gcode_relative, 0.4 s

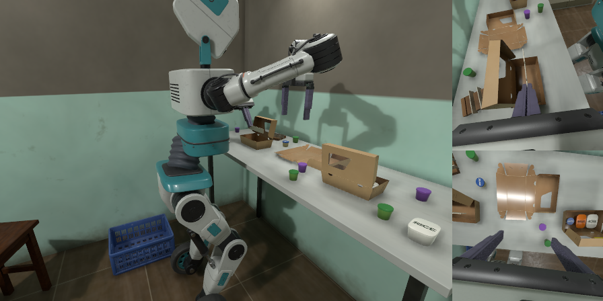R 398 -188 233, 0 0 -100, 0 -100 0, 128. L 410 208 113, 4 -57 -82, -100 -7 0, 1. Base. Camera -257 -946 390, 38 87 -31, 91 -41 -1

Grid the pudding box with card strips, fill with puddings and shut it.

T2 G91 G1 X0.8 Y-0.4 Z-20.4 A0.0 B0.0 C-0.9 S0.0
